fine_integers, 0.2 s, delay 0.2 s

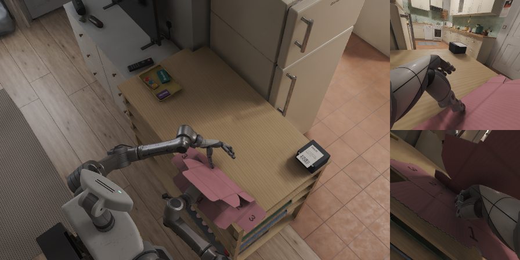R 511 55 810, 44 6 -90, 89 12 45, 2, tips 28 89 97, 25 105 135, 8 109 135, -11 102 131. L 670 78 882, -7 -71 -70, -96 23 -13, 96, tips 10 0 134, 25 -112 135, 6 -113 135, -11 -113 131. Base. Camera 29 -564 2549, 33 44 -84, 78 -63 -2
51051,5455,81024,18420,21050,4962,204,2825,8883,9693,2472,10495,13484,793,10918,13542,-1134,10182,13126,66985,7758,88207,14922,-20026,7666,9639,1025,7,13442,2489,-11244,13485,649,-11259,13531,-1138,-11321,13130,0,0,0

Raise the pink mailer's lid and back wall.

51280,5425,79680,18632,21447,4398,0,2899,9029,9436,2485,10224,13551,897,10110,13768,-1138,10167,13126,66377,7957,87284,15582,-20377,7873,10151,971,404,13377,2490,-11246,13485,649,-11255,13531,-1138,-11320,13130,-13,6,2
